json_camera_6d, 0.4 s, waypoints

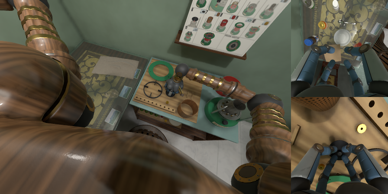R 226 -48 859, 0 42 91, -88 -42 20, 28, tips 0 -24 178, 24 0 179, 0 24 179, -24 0 179. L -694 -8 386, 0 42 91, 76 -59 27, 50, tips 0 35 179, 35 0 178, 0 -35 178, -34 0 178. Base. Camera 1557, 0 -42 -91
{"right": {"position": [0.226, -0.048, 0.859], "rotation": [-0.466, 0.803, -0.372, -0.885, -0.423, 0.195], "gripper": 0.028, "thumb": [0.000, -0.024, 0.178], "index": [0.024, 0.000, 0.179], "middle": [0.000, 0.024, 0.179], "ring": [-0.024, 0.000, 0.179]}, "left": {"position": [-0.694, -0.008, 0.386], "rotation": [-0.650, -0.689, 0.319, 0.760, -0.590, 0.274], "gripper": 0.050, "thumb": [0.000, 0.035, 0.179], "index": [0.035, 0.000, 0.178], "middle": [0.000, -0.035, 0.178], "ring": [-0.034, 0.000, 0.178]}, "base": [0.000, 0.000, 0.000]}

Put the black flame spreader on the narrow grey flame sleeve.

{"right": {"position": [0.226, -0.048, 0.859], "rotation": [-0.466, 0.803, -0.372, -0.885, -0.423, 0.196], "gripper": 0.021, "thumb": [0.000, -0.020, 0.179], "index": [0.019, 0.000, 0.179], "middle": [0.000, 0.019, 0.179], "ring": [-0.019, 0.000, 0.179]}, "left": {"position": [-0.694, -0.008, 0.386], "rotation": [-0.650, -0.689, 0.320, 0.760, -0.590, 0.274], "gripper": 0.051, "thumb": [0.000, 0.035, 0.179], "index": [0.035, 0.000, 0.179], "middle": [0.000, -0.035, 0.179], "ring": [-0.035, 0.000, 0.179]}, "base": [0.000, 0.000, 0.000]}
